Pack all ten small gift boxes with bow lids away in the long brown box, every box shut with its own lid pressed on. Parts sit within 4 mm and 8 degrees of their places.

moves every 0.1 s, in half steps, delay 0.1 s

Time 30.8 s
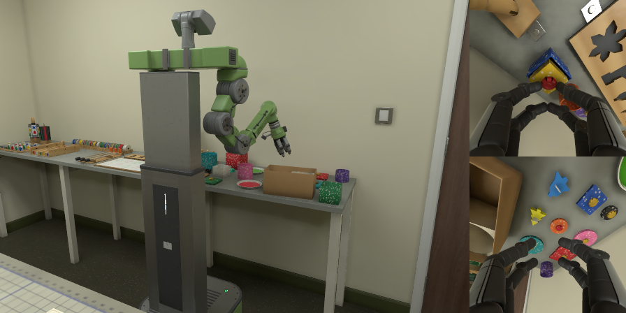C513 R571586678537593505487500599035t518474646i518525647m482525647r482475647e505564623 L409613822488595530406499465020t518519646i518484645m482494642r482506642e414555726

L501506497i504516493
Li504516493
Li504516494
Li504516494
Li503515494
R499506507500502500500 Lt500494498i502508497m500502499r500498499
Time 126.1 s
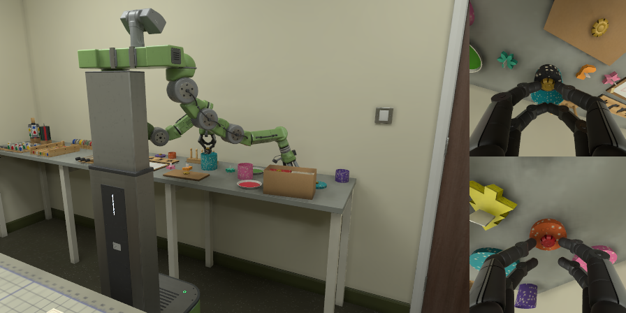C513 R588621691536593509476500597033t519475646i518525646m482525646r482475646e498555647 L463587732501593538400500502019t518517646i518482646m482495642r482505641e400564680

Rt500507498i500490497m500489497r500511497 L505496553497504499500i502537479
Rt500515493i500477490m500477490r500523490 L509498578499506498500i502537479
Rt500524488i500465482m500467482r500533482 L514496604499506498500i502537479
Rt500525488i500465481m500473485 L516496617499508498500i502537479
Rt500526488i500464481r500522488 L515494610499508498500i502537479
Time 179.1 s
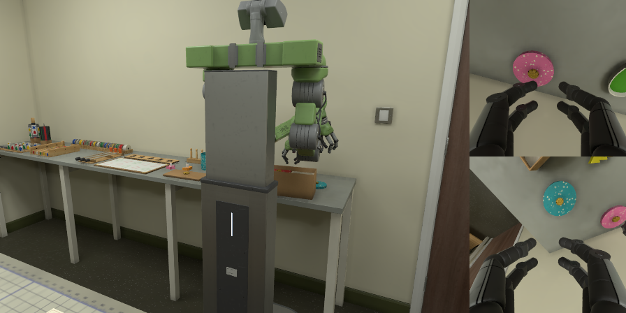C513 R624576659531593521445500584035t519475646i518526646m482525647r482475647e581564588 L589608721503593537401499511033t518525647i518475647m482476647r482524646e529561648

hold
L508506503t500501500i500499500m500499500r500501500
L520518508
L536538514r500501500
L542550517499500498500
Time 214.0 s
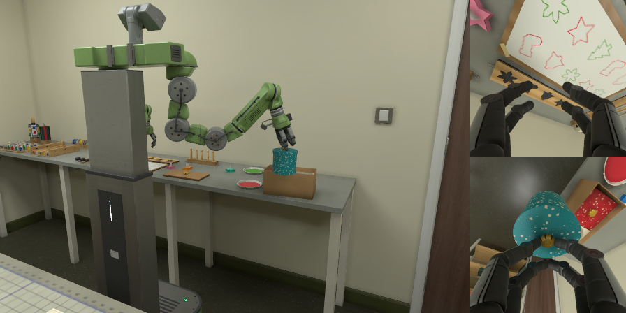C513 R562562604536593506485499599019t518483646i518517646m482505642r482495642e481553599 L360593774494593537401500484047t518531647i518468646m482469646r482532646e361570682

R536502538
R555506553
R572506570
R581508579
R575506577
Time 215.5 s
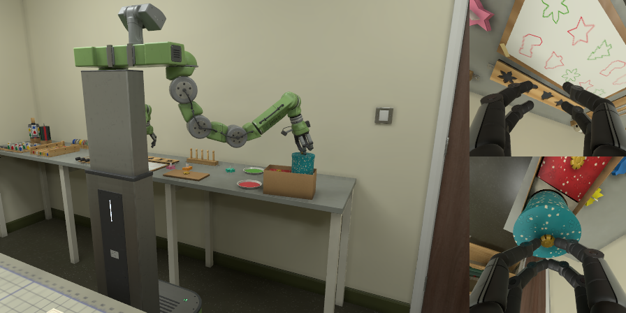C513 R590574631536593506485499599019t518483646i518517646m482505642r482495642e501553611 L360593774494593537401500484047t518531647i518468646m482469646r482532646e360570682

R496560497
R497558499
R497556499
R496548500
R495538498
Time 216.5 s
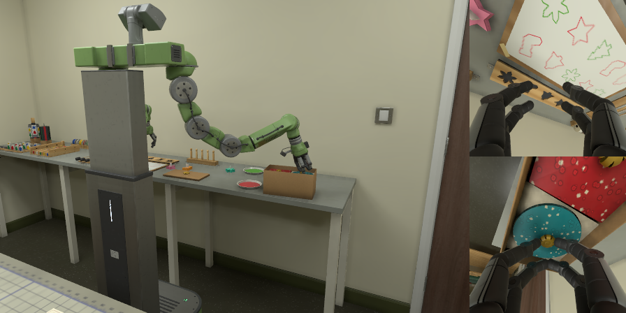C513 R590598631536593506485499599019t518483646i518518646m482505642r482495642e495563609 L360593774494593537401500484047t518531647i518468646m482469646r482532646e360570682

hold
R496496497
R496486497
R497470499
R499442498
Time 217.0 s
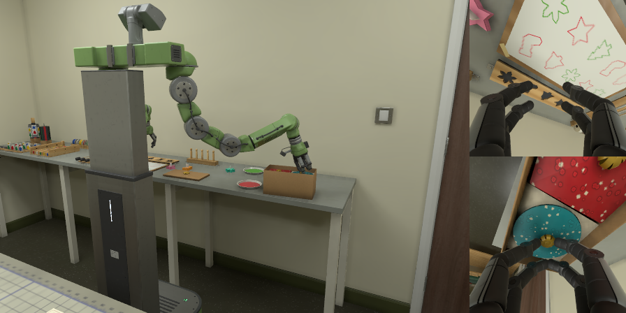C513 R589597631536593506485499599019t518483646i518517646m482505642r482495642e495562609 L360593774494593537401500484047t518531647i518468646m482469646r482532646e360570682

R497418499
R497398499
R498392501
R500396500
R496408497
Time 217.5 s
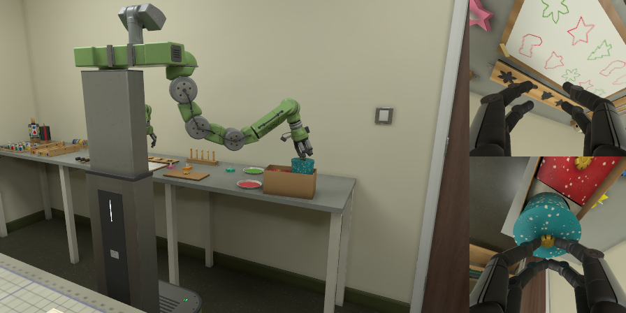C513 R589577631536593506485499599019t518483646i518517646m482505642r482495642e500554610 L360593774494593537401500484047t518531647i518468646m482469646r482532646e360570682

R488432490500500500500
R480458481
R462480463
R442490446
R424496426
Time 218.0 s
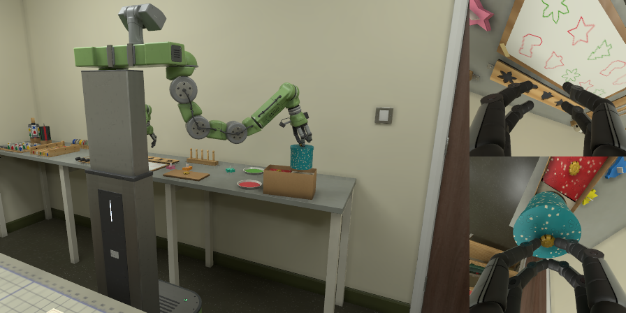C513 R586562627537593507485499599019t518483646i518517646m482505642r482495642e501548609 L360593774494593537401500484047t518531647i518468646m482469646r482532646e360570682

R412498416
R417500420e424508463 Le501502502
R430500434e428494471 Le501504502
R450500453e447490482 Le501504502
R468500471
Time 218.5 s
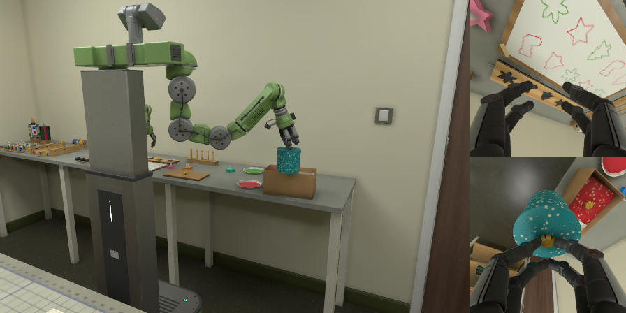C513 R565562607537593507485498599019t518483646i518517646m482505642r482495642e480552599 L360593774494593537401500484047t518531647i518468646m482469646r482532646e360570682

R484500486
hold
hold
hold
hold
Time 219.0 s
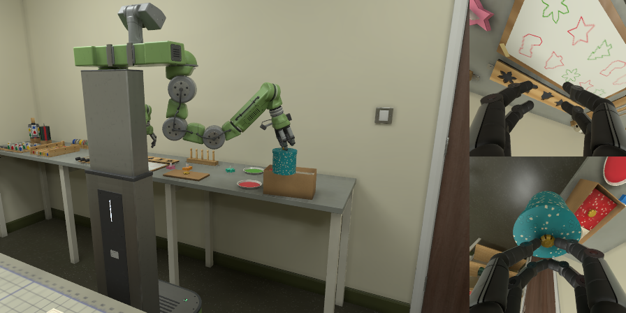C513 R562562604536593506485499599019t518483646i518517646m482505642r482495642e479551599 L360593774494593537401500484047t518531647i518468646m482469646r482532646e360570683

hold
R508498507
R519500517
R537502535
R555504553
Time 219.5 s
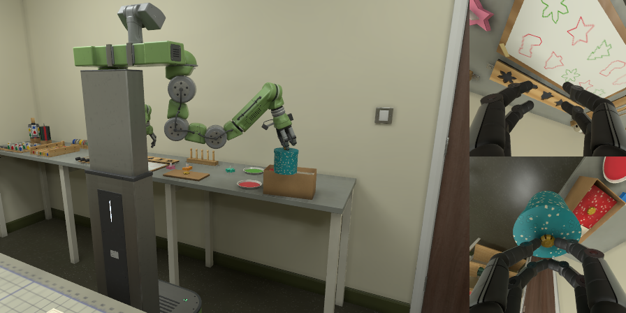C513 R565562607536593506485499599019t518483646i518517646m482505642r482495642e481551599 L360593774494593537401500484047t518531647i518468646m482469646r482532646e360570683

R573506571
R581508581
R577506576
R565502564
R543500543
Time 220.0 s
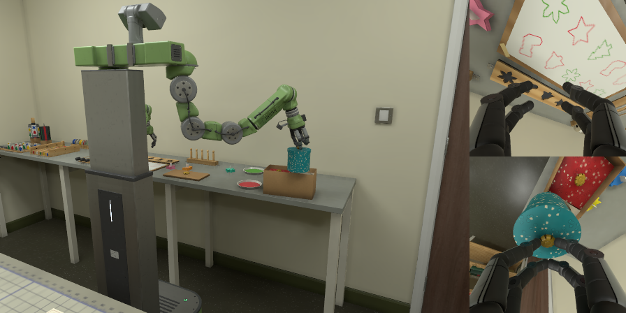C513 R584565625535593506486499599019t518483646i518517646m482505642r482495642e497548607 L360593774494593537401500484047t518531647i518468646m482469646r482532646e360570682

R524498526
R508506512
R499518503
R497530499
R497538499
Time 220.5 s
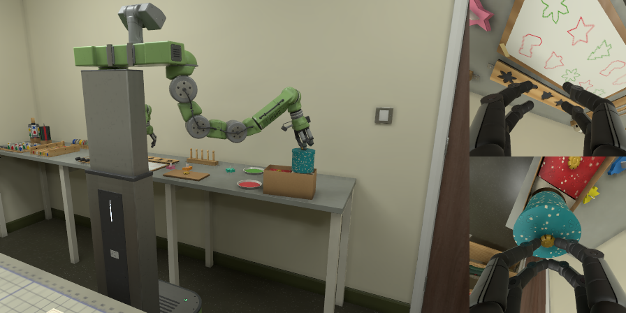C513 R590568631536593506485499599019t518483646i518517646m482505642r482495642e502547611 L360593774494593537401500484047t518531647i518468646m482469646r482532646e360570682

R497548499
R497556499
R497560499
R496560497
R496558497
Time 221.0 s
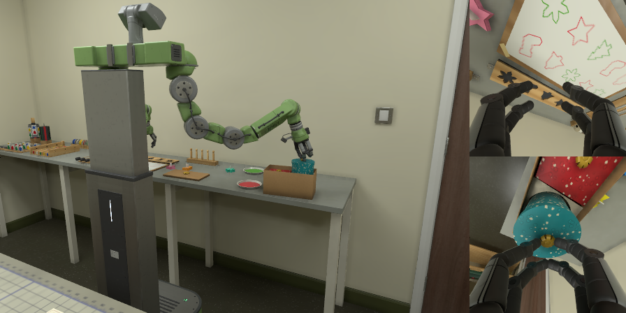C513 R590583631536593506485499599019t518483646i518517646m482505642r482495642e498554610 L360593774494593537401500484047t518531647i518468646m482469646r482532646e360570682

R497554499
R497548499
R496540500
R496528500
R496518497
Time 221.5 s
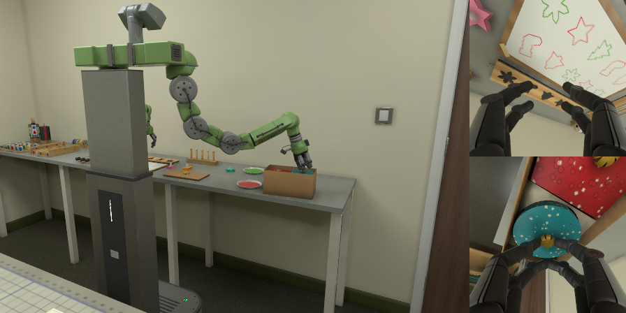C513 R590596631536593506485499599019t518483646i518517646m482505642r482495642e495560609 L360593774494593537401500484047t518531647i518468646m482469646r482532646e360570682

hold
R496500497
hold
hold
Rt500513495i501480492m500488494r500512494 L509500491
R497498499t501500500i500499500m500499500r500501500 L522502481500502500500
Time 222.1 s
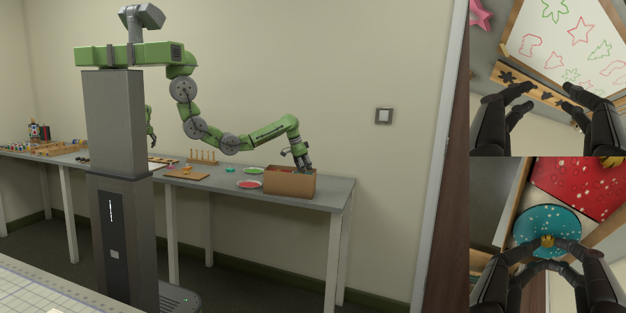C513 R590598631536593506485499599019t518483646i518518646m482505642r482495642e494561609 L360593774494593537401500484047t518531647i518468646m482469646r482532646e360570682

Rt500499500i500501500m500501500r500499500 L542506462500504500500
Rt500499500i500501500m500501500r500499500 L561510446500504500500
R499498498t500499499i500501499m500501499r500499499 L581516429500506500500
R499496498t500498500i500502500m500502500r500498500 L592520420500508500500
R497494499t500493500i500506500m500512502r500488502 L598524414499508498500
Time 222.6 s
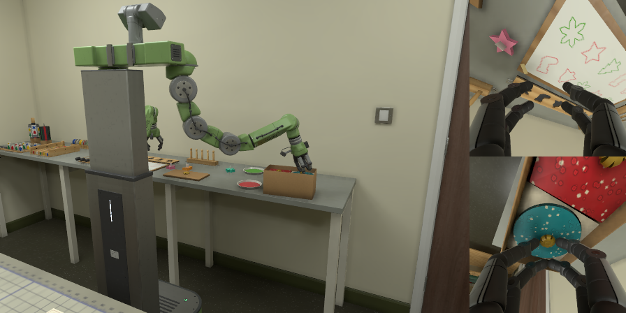C513 R590598631536593506485499599025t519480646i518521646m482508642r482492642e495560609 L378597759495593538401499489047t518531647i518468646m482469646r482532646e365575669

R497492499i500506500m500514503r500486503 L600528413499508498500
R497486499499500498500t500497500i500503500m500513503r500487503 L601530415499508498500
R498478501m500508502r500492502 L599530416499508498500
R496464502497498499500m500505501r500495501 L599526416499508498500
R497454499t500500501m500503501r500497501 L598524417499508498500
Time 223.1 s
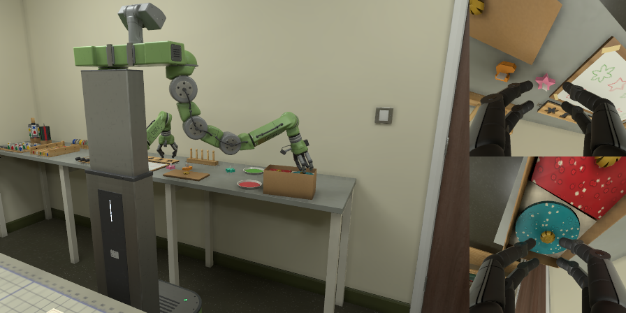C513 R590595631537593506485499599035t519474646i518526646m482523646r482477646e495560609 L403603739498592538400499495047t518531647i518468646m482469646r482532646e367579657

R497460499 L588518424499508498500
R499472498 L573514436499506498500
R497486499 L551510455499504498500
R497492499 L532506474497504499500
L513502489
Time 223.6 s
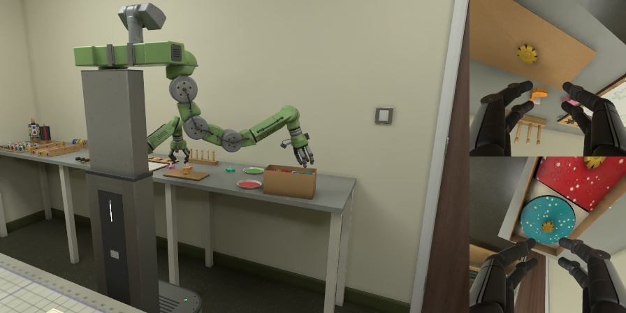C513 R590588631537593505485500599035t519474647i518526646m482525646r482475647e496557610 L422607723499592538400499500047t518531647i518468646m482469646r482532646e368580652

hold
hold
hold
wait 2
L496498500
L494498501
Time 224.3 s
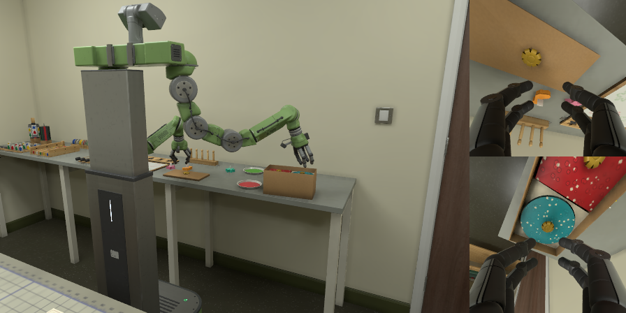C513 R590588631537593505485500599035t519474647i518526646m482525646r482475647e496557610 L423608722500593537400500501047t518531647i518468646m482469646r482532646e369580652

hold
hold
hold
Re504510503 L507508492e505514502
L520518486
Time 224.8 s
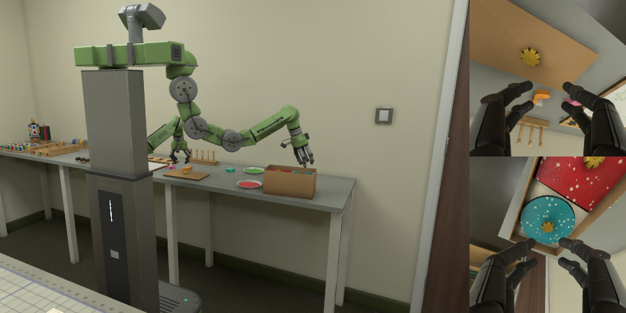C513 R590588631537593505485500599035t519474647i518526646m482525646r482475647e496557610 L423608722500593537400500501047t518531647i518468646m482469646r482532646e369580652

L533538477
L541550474
L530550479
L514536489501500497500
L502522495
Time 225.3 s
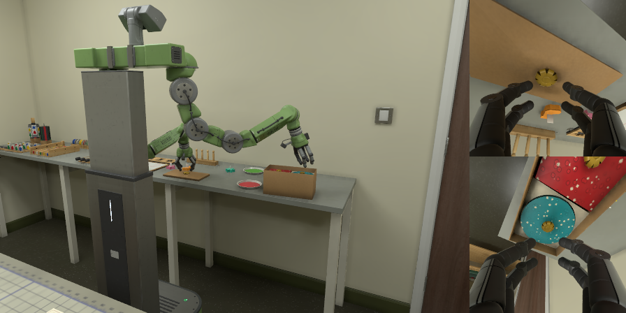C513 R590588631537593505485500599035t519474647i518526646m482525646r482475647e497558610 L431619717500593538400499501047t518531647i518468646m482469646r482532646e370583652

L496512497
L497504499
hold
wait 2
Lt500493499i500505500m500505500r500495500
Lt500488499i500511500m500511500r500489500
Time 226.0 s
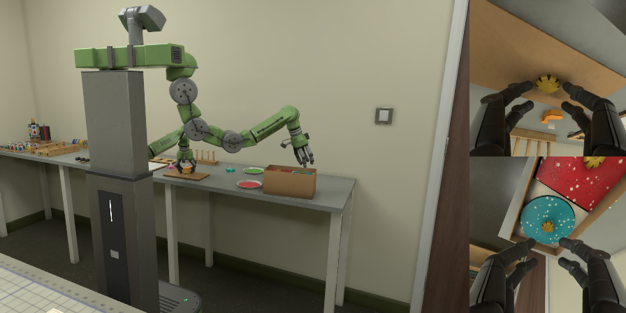C513 R590588631537593505485500599035t519474647i518526646m482525646r482475647e497558610 L431621717500593538400500501047t518531647i518468646m482469646r482532646e369583651

Lt500488500i500512500m500512500r500488500
Lt501500500i500501500m500503500r500496500
Lt500491496i500516495m500511496r500489496
Lt500480491i500531487m500523489r500477489
Lt500472487i500539481m500531483r500469483
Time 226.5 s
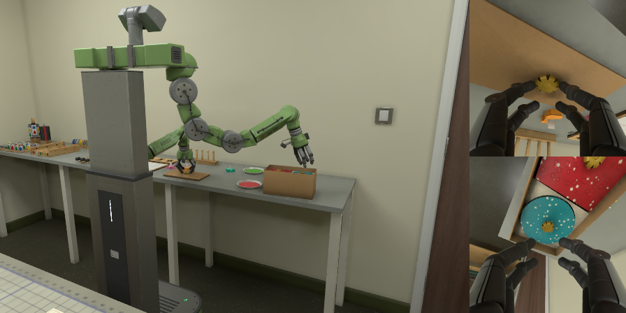C513 R590588631537593505485500599035t519474647i518526646m482525646r482475647e497558610 L431621717500593538400500501036t518525647i518473647m482480646r482520646e369583651

Lm500522488r500479488
Lt500471488i500541481m500517492r500483492
L497496499
L497488499
L498478501
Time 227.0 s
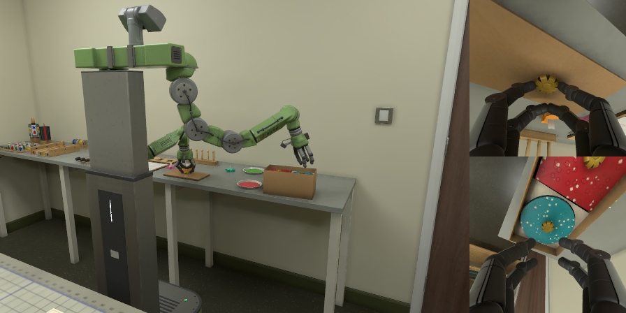C513 R590588631537593505485500599035t519474647i518526646m482525646r482475647e497558610 L431620717500593538400500501033t518523646i518474646m482495640r482505640e369583651

L495458509500498500500
L492432524500496500500
L488410544500492500500
L484398559500490500500
L483398557500490500500
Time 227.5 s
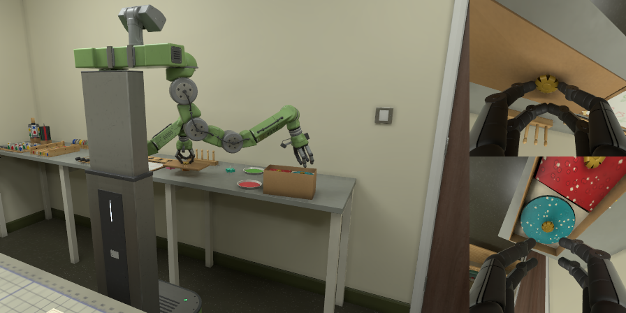C513 R590588631537593505485500599035t519474647i518526646m482525646r482475647e497558610 L430605723499593538400500497033t518523646i518474646m482495640r482505640e374580655

L488402539501492502500
L492420520
L496446506
L497470499500500500500
hold
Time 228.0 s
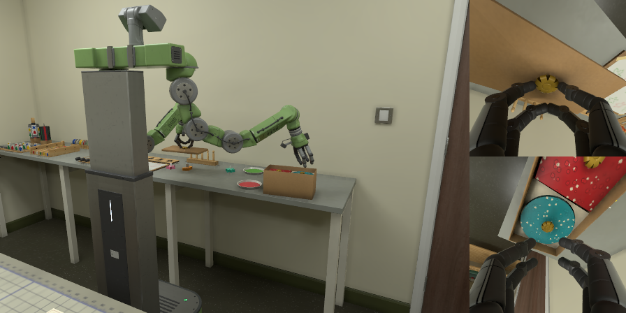C513 R590588631537593505485500599035t519474647i518526646m482525646r482475647e497558610 L428585731497592538400500493033t518523646i518474646m482495640r482505640e382571664

hold
hold
hold
hold
L497498499 B500497500
B499493500
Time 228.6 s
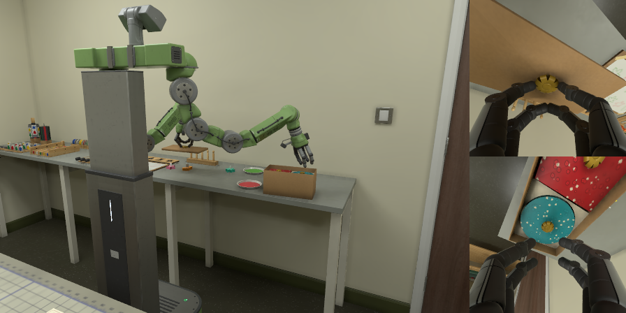C513 R590588631537593505485500599035t519474647i518526646m482525646r482475647e497558610 L428584731497593538400500493033t518523646i518474646m482495640r482505640e383570665

B499487500
B498482500
B498476500
B497471500
B497466500
